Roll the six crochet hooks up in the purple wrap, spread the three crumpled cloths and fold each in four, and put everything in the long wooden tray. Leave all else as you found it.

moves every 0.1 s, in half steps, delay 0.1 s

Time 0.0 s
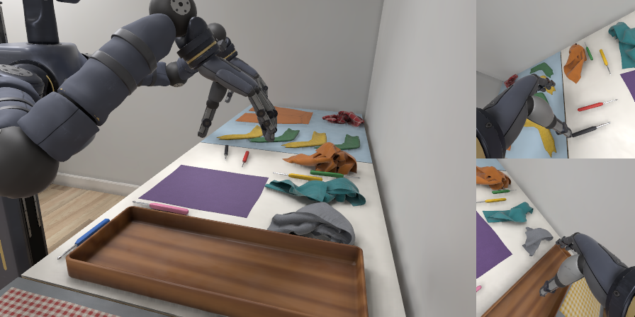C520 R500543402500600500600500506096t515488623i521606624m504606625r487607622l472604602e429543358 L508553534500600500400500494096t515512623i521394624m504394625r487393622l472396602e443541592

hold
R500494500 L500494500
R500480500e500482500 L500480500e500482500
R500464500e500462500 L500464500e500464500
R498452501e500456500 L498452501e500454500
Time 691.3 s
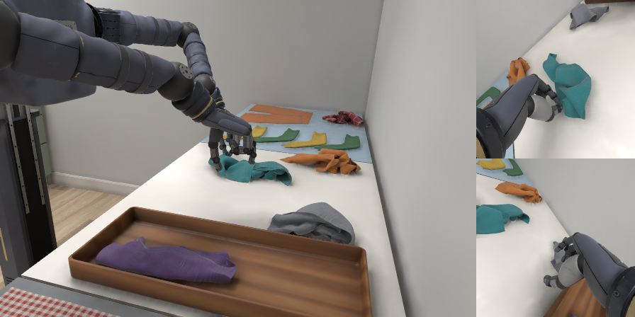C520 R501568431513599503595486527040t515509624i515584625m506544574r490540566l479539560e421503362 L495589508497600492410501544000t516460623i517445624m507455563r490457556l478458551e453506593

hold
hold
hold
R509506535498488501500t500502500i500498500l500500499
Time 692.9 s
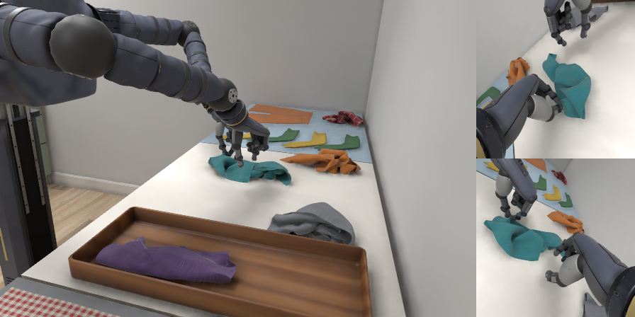C520 R510581471505600506565492576021t515521624i515572625m506543574r490541566l479539560e442511394 L495589508497600492410500544000t516460623i517445624m507455563r490457556l478458551e454504592

R502528540498476501500t500504500i500496500m500500499r500500499l500500499
R501524532497478499500t499501501i499500501m500500501r500500501l500500501
R501522522499480498500t500504499i500496499m499500500r500501500l500500499
R501522513500486500500t500499500i500501500m500500501r500500501l500500501
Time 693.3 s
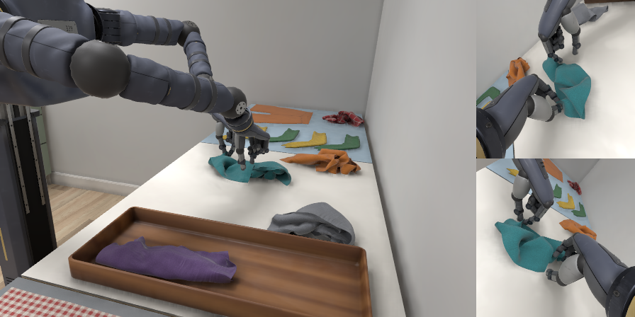C520 R510587479504600506551493586018t515524624i515570625m506543574r490540566l479539559e443520402 L495589508496600492410500544000t516460623i517445624m507455563r490457556l478458551e454504592

R501522506i500501500e500512515
R500520504
R499518503
R499518503
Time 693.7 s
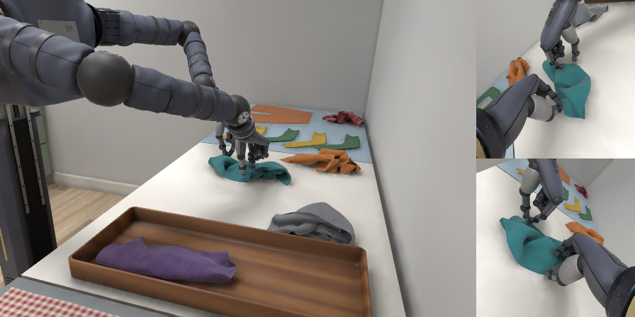C520 R510592481503600506547493588019t515523624i515570625m506543574r490540566l479539560e443523405 L495589508496600492410500544000t516460623i517445624m507455563r490457556l478458551e454504592

R500518500
R500516500
R500514500
R500510500
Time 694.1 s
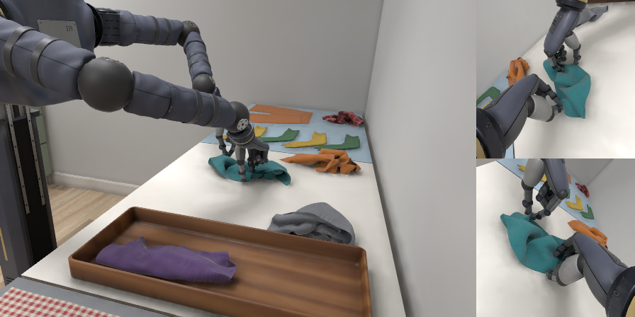C520 R510595481503600506547493588019t515523624i515570625m506543574r490540566l479539560e443525406 L495589508496600492410500544000t516460623i517445624m507455563r490457556l478458551e454504592

hold
hold
Ri499501500
R499504498502500499500t500499500i499502500
R499504498511498495500
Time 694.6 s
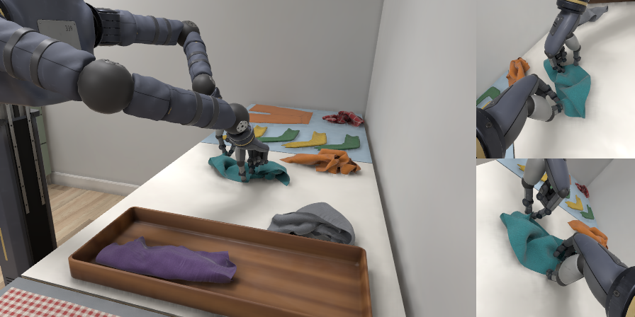C520 R510596481504600507547492588019t515523624i515570625m506543574r490540566l479539560e442526406 L495589508497600492410500544000t516460623i517445624m507455563r490457556l478458551e454504592

R498502496519498489500i500503501
R498500496521498489500
R498500496521496489500t500498500
R499502498522496490500
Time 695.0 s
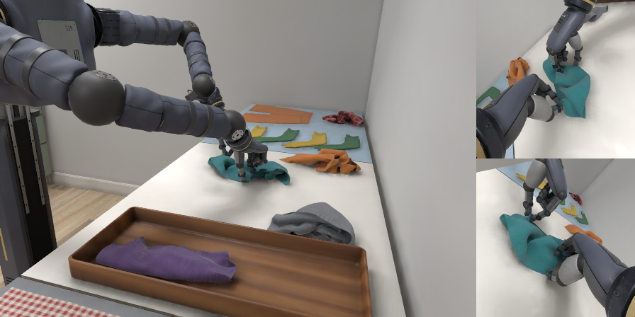C520 R510595481510597520545478587020t515523624i515573626m506543575r490540566l479539560e438533400 L495589508497600492410500544000t516460623i517445624m507455563r490457556l478458551e454504592

R499502494520498491500i500499500
R496504486t500498501
R493504479
R493504479t499496501
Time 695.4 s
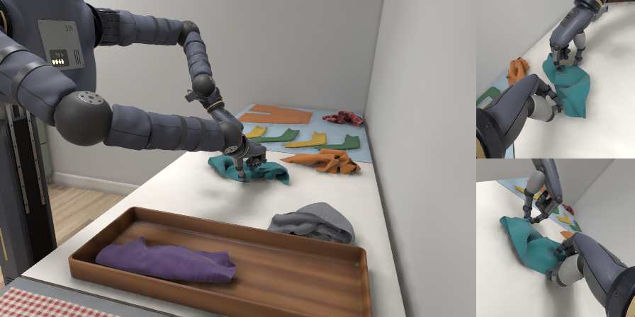C520 R510595479515594530542466584019t515524624i515572626m506543575r490540566l479539560e434538397 L495589508496600492410500544000t516460623i517445624m507455563r490457556l478458551e454504592

R493504479t499495501
R492504477t499494501e492498482
R492504477t499493501e491498480
R494504476e492500482
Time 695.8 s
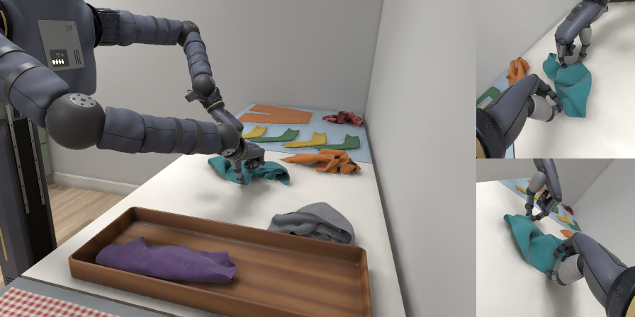C520 R508594475515594530542466584019t515524624i515572626m506543575r490540566l479539560e432538393 L495589508497600492410500544000t516460623i517445624m507455563r490457556l478458551e454504592

R495506483496498502500t500492501e497494488
R499508492485498506500
R501510502476498510500t500491501i500501500
R502512505473496514500
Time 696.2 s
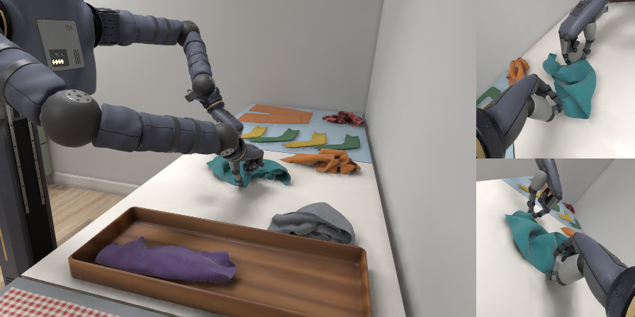C520 R508595473512596524542473587020t515523624i515572626m506543575r490540566l479539560e435533393 L495589508497600492410501544000t516460623i517445624m507455563r490457556l478458551e454504592

R502512504473496514500t500491500
R501512502473498512500t500491500
R501512502476498510500
hold
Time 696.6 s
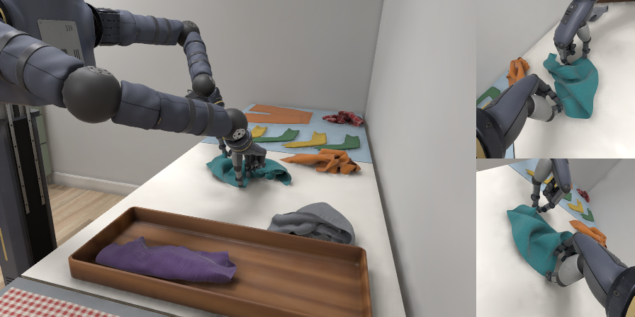C520 R508596474503600505542494591025t515518624i515573626m506543575r490540566l479539560e441526401 L495589508497600492410500544000t516460623i517445624m507455563r490457556l478458551e454504592

hold
Rt500497501
Rt500498501i500501499
Rt500501500i500500499
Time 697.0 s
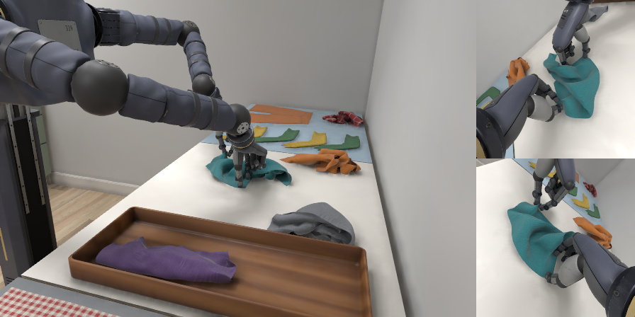C520 R508596474501600502541498591026t515517625i515573625m506543575r490540566l479539560e441525402 L495589508497600492410500544000t516460623i517445624m507455563r490457556l478458551e454504592

R499504498t500502500
hold
R499502498500500500500t501507499i501495499m500500499r500500499l500500499
Rt501513498i501489498m500500497r500500497l501500497
Rt502518496i502484497
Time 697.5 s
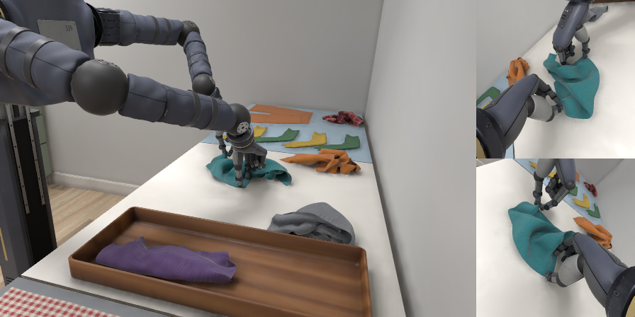C520 R508596473501600501541498591013t515526623i516566624m506543573r490540565l479539558e441525402 L495589508496600492410500544000t516460623i517445624m507455563r490457556l478458551e454504592

Rt501515497i501487497m500500497r500500497
Rt501511498i501490498m500500497r500500497l501500497
Rt500507499i500493499m500500497r500500497
Rt500505499m500500497r500500497
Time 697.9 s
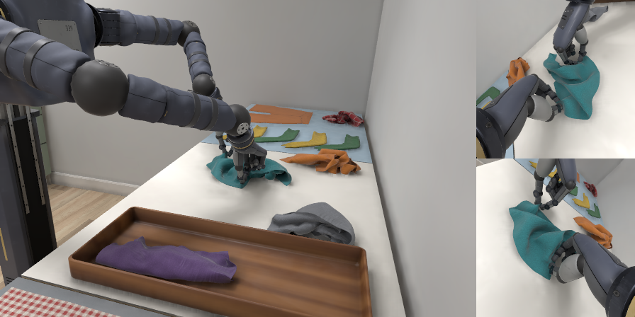C520 R508597473501600502541498591000t517539621i517554621m506543569r490540562l479539555e441525402 L495589508496600492410500544000t516460623i517445624m507455563r490457556l478458551e454504592

Rt499490503i498511504m500500505r500500505l499500504
Rt499490504i498511504m500500503r500499503l500500503
Rt499493503i499508503m500500505r499500505l500500504
Rt500504500i501496499m500500501r499501501l500500501
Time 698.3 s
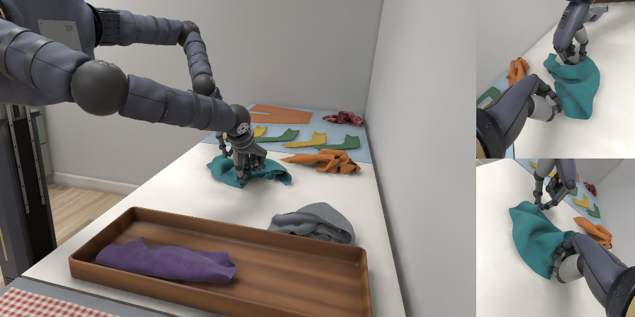C520 R508596473501600502541498591005t515532624i516562625m507543573r490539565l479539559e441525402 L495589508497600492410500544000t516460623i517445624m507455563r490457556l478458551e454504592

Rt501512496i502487496m500500498r500501498l500501498
Rt501512497r500500497l501500497
Rt501511496i502489496m500500497r500500497l501501497
Rt500508497m500500497r500500497l501500498
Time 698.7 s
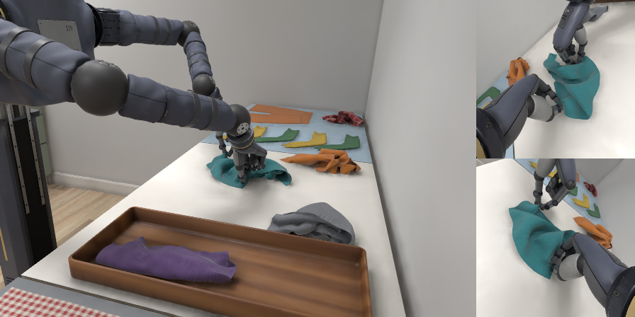C520 R508597473501600502541498591000t516542622i517552622m507543570r490540562l479540556e441525402 L495589508496600492410500544000t516460623i517445624m507455563r490457556l478458551e454504592

R500500500t500508497i501493497m500500497l500500498
Ri501492497m500500497r500500497l500500498
Rt501508497m500500497r500500497l500500498
Rt500497503i499504503m499500507r500500506l500499505
Rt499497503l500499506
Rt499499502i499502502
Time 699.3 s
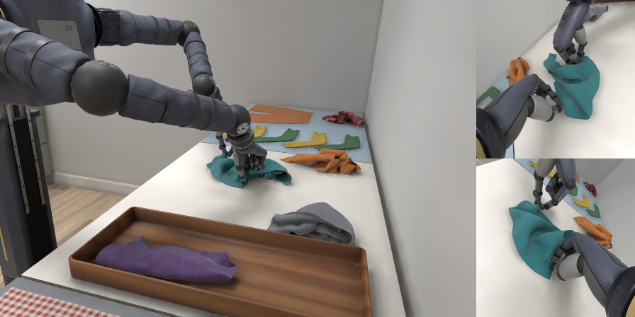C520 R508597473501600502541498591000t516541623i517554624m506543570r490539562l479539556e441525402 L495589508496600492410500544000t516460623i517445624m507455563r490457556l478458551e454504592

Rt500502501i500497501
Rt500503500
Rt500504500i501495499
Rt500505500i501493498
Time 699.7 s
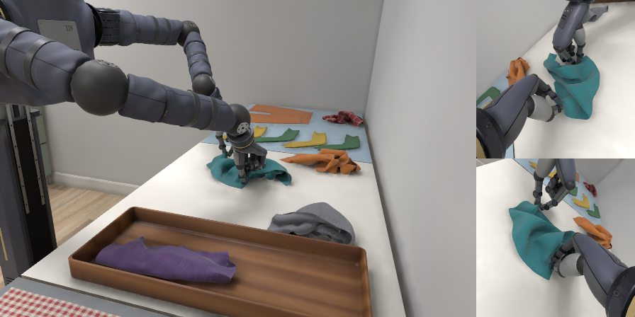C520 R508596473501600502541498591000t515542624i516554626m506543575r490540566l479539560e441525402 L495589508497600492410500544000t516460623i517445624m507455563r490457556l478458551e454504592

R498494496
R495484493t500505500
R492474491
R490470491t501509497i502491497m500500499r500500499e498474477
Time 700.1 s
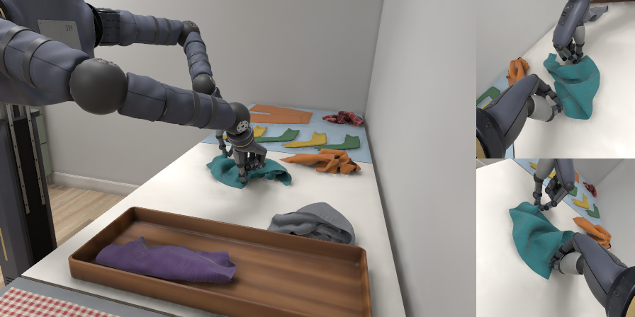C520 R507593472501600502541498591000t515542626i516553626m506543575r490540566l479539560e441523399 L495590508496600492410500544000t516460623i517445624m507455563r490457556l478458551e454504592

R492478492t501516495i502485495m501500497r500500497l501500498
Rt502521491i504479491l501500497
Rt500500499i500497499m500500497r500500497
Rm500500499r500501499l500501499
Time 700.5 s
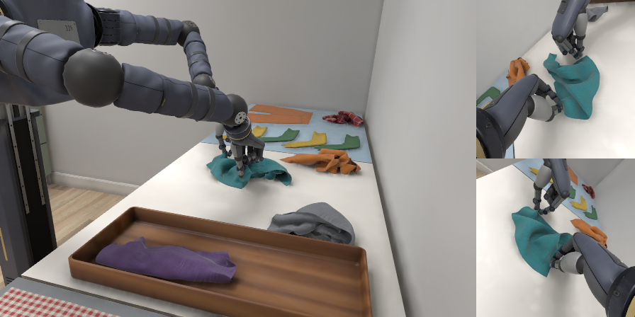C520 R506590471501600501541498591000t514544625i516553626m507543572r490540564l479539558e441520397 L495589508496600492410500544000t516460623i517445624m507455563r490457556l478458551e454504592

Rt502510496i502488496r500501500
Rt502509497i502490497m500500497r500500497l500500498
Rt501505498i501494498r500500497l500500498
Rt501504498i501497499r500501498
